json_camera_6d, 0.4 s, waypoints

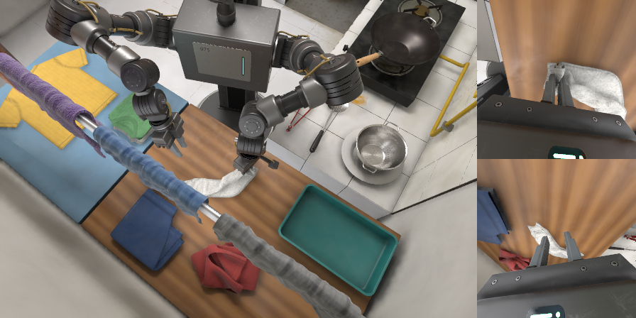R -193 -33 953, 25 58 77, 29 -81 52, 30. L 37 30 1019, 1 38 92, -68 68 -28, 7. Base. Camera 1751, -1 -38 -93
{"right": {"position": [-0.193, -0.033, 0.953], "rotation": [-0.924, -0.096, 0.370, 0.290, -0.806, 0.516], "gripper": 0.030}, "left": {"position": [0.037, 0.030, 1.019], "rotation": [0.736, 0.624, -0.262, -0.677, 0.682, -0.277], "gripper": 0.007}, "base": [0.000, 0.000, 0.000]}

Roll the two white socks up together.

{"right": {"position": [-0.191, -0.034, 0.952], "rotation": [-0.947, -0.022, 0.320, 0.207, -0.803, 0.558], "gripper": 0.090}, "left": {"position": [0.036, 0.030, 1.014], "rotation": [0.736, 0.624, -0.263, -0.677, 0.683, -0.274], "gripper": 0.006}, "base": [0.000, 0.000, 0.000]}
